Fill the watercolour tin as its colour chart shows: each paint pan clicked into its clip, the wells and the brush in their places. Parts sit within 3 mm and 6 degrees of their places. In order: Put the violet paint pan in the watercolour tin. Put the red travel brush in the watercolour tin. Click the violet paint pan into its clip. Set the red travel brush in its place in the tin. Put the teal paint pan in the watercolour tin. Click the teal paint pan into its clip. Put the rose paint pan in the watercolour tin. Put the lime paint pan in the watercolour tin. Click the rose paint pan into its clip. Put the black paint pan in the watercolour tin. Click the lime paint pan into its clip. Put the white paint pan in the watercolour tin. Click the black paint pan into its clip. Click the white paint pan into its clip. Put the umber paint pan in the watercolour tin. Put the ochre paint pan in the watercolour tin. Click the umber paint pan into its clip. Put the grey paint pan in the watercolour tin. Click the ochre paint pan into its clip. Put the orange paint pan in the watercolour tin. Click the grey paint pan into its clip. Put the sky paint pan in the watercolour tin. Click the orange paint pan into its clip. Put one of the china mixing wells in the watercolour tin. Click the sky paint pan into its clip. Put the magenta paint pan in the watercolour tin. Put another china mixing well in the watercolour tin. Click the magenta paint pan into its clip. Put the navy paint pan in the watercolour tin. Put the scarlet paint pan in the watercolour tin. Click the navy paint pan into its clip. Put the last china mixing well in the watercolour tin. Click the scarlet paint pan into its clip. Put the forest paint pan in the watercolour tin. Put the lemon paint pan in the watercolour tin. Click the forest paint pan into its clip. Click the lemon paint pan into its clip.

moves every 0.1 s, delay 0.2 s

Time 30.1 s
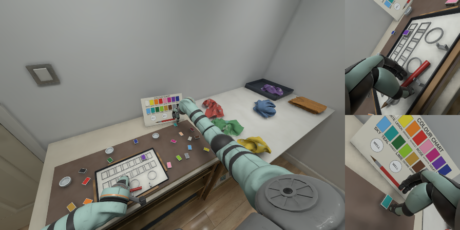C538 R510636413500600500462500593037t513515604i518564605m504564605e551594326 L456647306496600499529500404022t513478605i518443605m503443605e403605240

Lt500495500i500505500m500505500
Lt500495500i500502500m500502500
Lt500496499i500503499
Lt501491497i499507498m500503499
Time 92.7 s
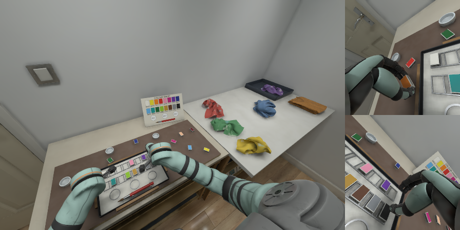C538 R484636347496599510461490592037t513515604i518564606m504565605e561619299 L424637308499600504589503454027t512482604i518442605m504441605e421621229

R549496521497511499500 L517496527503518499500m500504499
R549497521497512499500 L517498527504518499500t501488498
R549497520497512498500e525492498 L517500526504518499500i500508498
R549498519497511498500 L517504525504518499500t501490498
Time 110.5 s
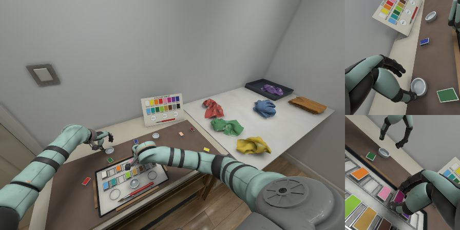C538 R458643343485599502452491587028t513518604i517558605m504559605e551609313 L418636357500600500473500404048t512491605i518431605m504430606e410586262

R501500499t501510498i500494499m500497499 L501502498t500503500i500497500m500497500
R501505499500502501500t501511498i500493499 L502508498
R502507499t501508498i500494498 L502513497
R504503498t501507499i500495499 L502514497
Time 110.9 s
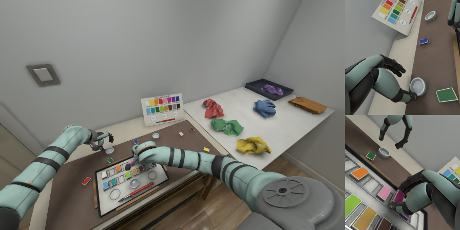C538 R459644343485599502453491588027t513519604i518558606m504559605e551609313 L418638357500600500473500404052t512493605i518429605m504428606e411587262

R504500498500500498500t501506499i500496499m500498499 L502512498
R501500499499500493500 L501510498
R498500499499500489500 L500509498
R498500499500500490500t500507499i499494499 L500507498
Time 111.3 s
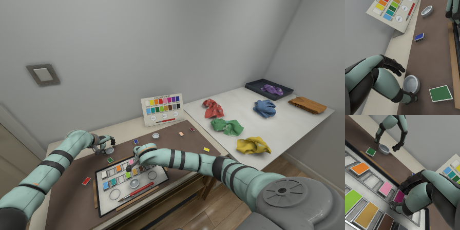C538 R460646343489599501453494588027t514519604i518559606m504559605e550609313 L418644356500600500473500404053t512494605i518428605m503428606e413588262

R498500499500500493500t500508498 L501503498
Rt500509498i500493498
R501498499500500499500t500508499 L501498498
Ri500494499
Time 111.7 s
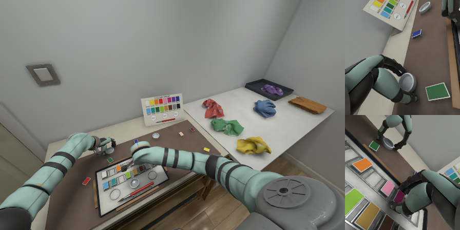C538 R459646343500600501452499588027t513519604i517558606m504559605e545609313 L419647356500600500473500404053t512494605i518428605m503428606e415589263

Rt500509498m500497499
R500499499t500505499i500496499m500498500 Lt500496500i500505500m500505500
Rt500501500i500499500m500499500 L500499498
Rt500499500i500501500m500501500 L501500498m500505500
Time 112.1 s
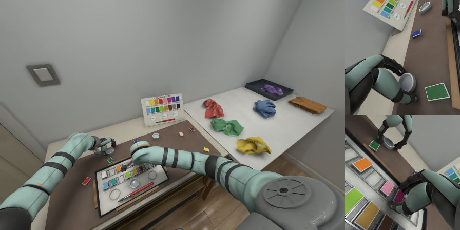C538 R459646343500600501452500588028t513519605i518558606m504559605e545609313 L418647356500600500473500404050t512492605i518430605m504430606e414589263

Rt500499500i500502500m500502500 Lt500496500i500505500m500505500
Rt500498500i500502500m500503500 Lt500496500
Rt500497500i500503500m500503500 L500498499t500496500
R501494499 Li500502499m500502499
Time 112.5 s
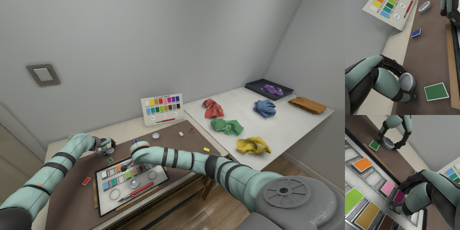C538 R459646343500600501452500588032t513517605i518561606m504562605e545609313 L419647356500600500473500404040t512488605i518435606m504435606e415589263

R501486499i500503500 Lt501491499i500507499m500505499
R502485495497500498500m500501500 L501494496t501484497i500510498m500506498
R507491486490499495500e497496504 L503485493t501486497i500508499m500505499
R508499484488498494500e498498503 L506480486501500500500t500489498m500505499
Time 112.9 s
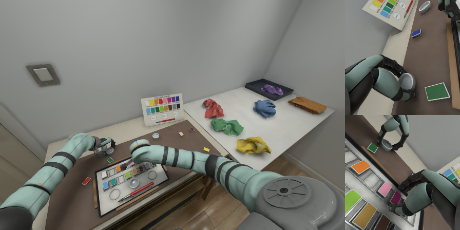C539 R460642342501600499452502588036t513515605i518564606m504563605e544608314 L419647356500600500473500404036t513486605i518438605m503437605e414589262

R504507491 L511479476502500500500t500493499i499505500m500504500
R501510496 L515482467t500495500i499504500
R501509497 L518487463501500499500t500496500i500503500m500503500
R502503498 L519491462501500499500t500497499i500502499
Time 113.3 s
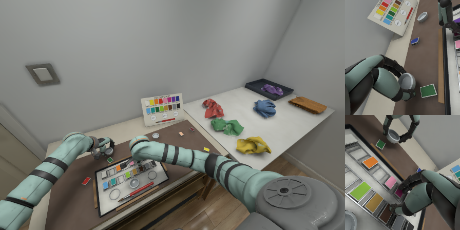C538 R462643339506599489451512587037t513515605i518564605m504564605e544608314 L424638345500600503473503404037t513487605i518438606m503437606e404594252

R502494498m500501501 L519494463501500499500t500497499m500502499
R499485505i500499500 L519497462501500498500i500501500
R494478519501500501500 L519498461501500498500t500497500
R490480531503500502500 L519500461501500499500
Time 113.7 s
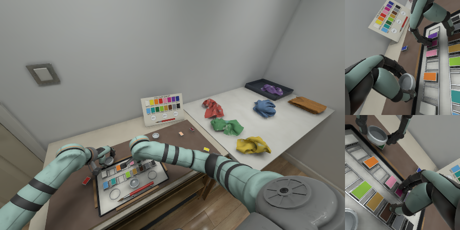C539 R462640339506599488451513586037t513515605i518564606m504565605e544607315 L431636330501600505474505404037t512487604i518438605m503438605e398601238

R488487540504501502500m500499500 L519502461501500500500t500498500i500501500m501501500
R486492546505501502500 L519505462502501499500
R485495548505500503500 L518508464
R486498545505500503500 L515510470501500499500
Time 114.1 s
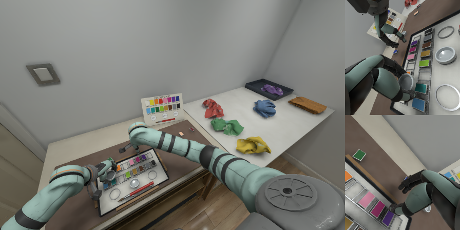C538 R455635359504600494452507587037t513515605i518564605m504564606e538600321 L440638312502600509474509404038t512488604i518438606m504437606e396607225

R488502539505501503500 L510512479
R492503528505501502500 L507510488
R497501513503500502500 L504504495
L501500498
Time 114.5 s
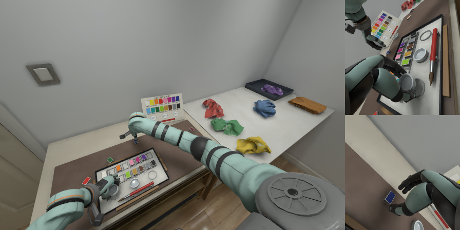C538 R451636374501600499452502588037t513515605i518564605m504564606e530593323 L444642304502600510474510404038t512488604i518438606m504437606e399612216

hold
hold
hold
hold
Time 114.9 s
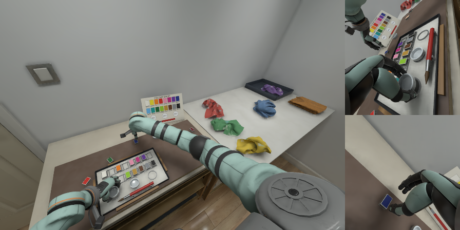C538 R451636375500600500452500588037t513514605i518564605m504564606e530593323 L444643304502600509474509404038t512488604i518438606m504437606e398612216

L501499500
hold
R501498499
L500498500
hold
R500499499t500498500i500502500m500502500 L500499499
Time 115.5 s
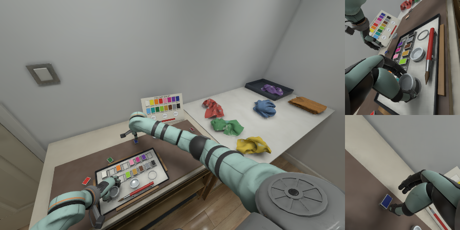C538 R451636375500600500452500588037t513514605i518564605m504564606e530593323 L444643304502600509474509404038t512488604i518438606m504437606e399612216

R499505499m500503500 L501503499501500500500
R499512498i500502500 L501507499502501499500
R499514498 L500505498
R500513498 L499501497500500500500
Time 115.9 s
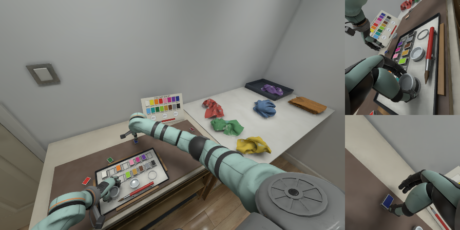C538 R450640374500600500452500588041t513513605i518566605m504567606e529594323 L444645304503599511473511404038t512488604i518438606m504437606e399613215

R500511498 L500500498497500501500
R500510499500500499500 L501500499494500501500
R500508499 L501501500494500501500
R501505499 L501501501495500502500
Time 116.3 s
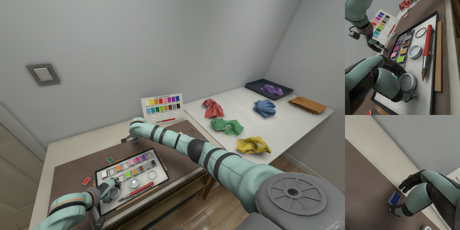C538 R450645374500600499452501588041t513513605i518566605m504567606e528596321 L444646304502600506473507404038t512487604i518437606m504437606e398612216

R501502499
L501498499499500500500
hold
hold
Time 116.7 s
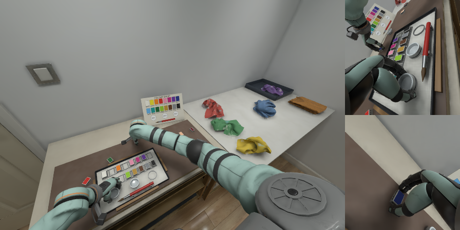C538 R450647374501600499452501588041t513513605i518566605m504567606e528596321 L444646304501600501473501404038t512487604i518437606m504437606e399611219

R501499499t500503500i500498500m500497500 Lt500499500i500501500
Rt500506500i500495500m500494500 L501500499i500501500m500501500
R501499499i500495500 Lt500501500i500499500m500499500
Rt500505500i500495500m500494500 Lt500501500
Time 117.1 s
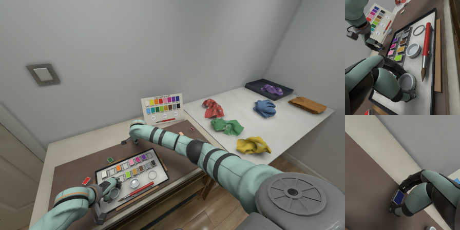C538 R450647374501600499452501588037t513515605i518564605m504564606e528596321 L444646304501600501473501404038t512488604i518437606m504437606e399611219

Rt500504499m500498499 L500498500t500502500i500497500m500498500
R501497499t501513497i499492498m500496498e500496502 L500496500t500503500i500497500m500497500
R503488497501500501500t501521493i499487496m500493497 L501490499t500505500i500496500m500495500
R507478493t501521494i499486496 L499483500t500502500i500495500m500495500
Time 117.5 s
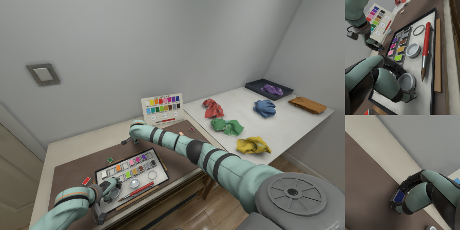C538 R450647374501600499452501588028t513520604i518560605m504560605e528596321 L444646304501600501473501404042t512489604i518435606m504435606e399611219

R515475484500499503500m500493498 L488477503
R525477476500499505500t502518495i500487497 L475475508i500498500
R531484470500500506500t502517495i500489497 L463481512
R532493468500500506500t501514496i500490498m500495499 L455488515499500501500
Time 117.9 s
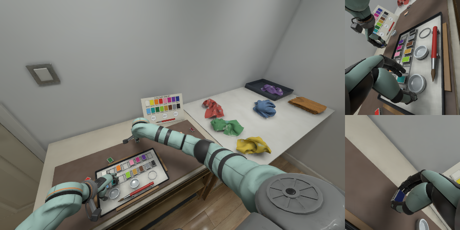C538 R456638368496600501451497587026t513521604i517559605m503559605e540599322 L438638306501600501473502404049t512492604i518430606m504430606e394606221

R532502468500499505500t501512497i500492498e542513488 L451493516
R530508470500499505500t501511497i500493498m500496499 L452497516
R522513478499499504500t501510498i500493499 L457501514500499501500
R513515487499500503500t500509498i500494499m500497499 L464503512
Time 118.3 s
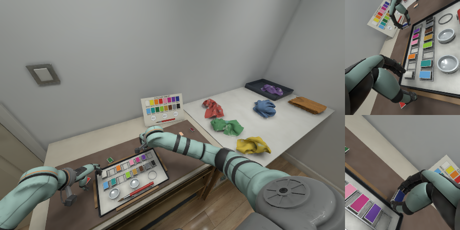C538 R469638355487599502451492587026t513520604i518559605m503559605e559605316 L417635313501600500473500404049t512492604i518430606m504430606e387598222

R506510493t500510498i500493499m500496499 L479503506
L494500501
Rm500497499
hold
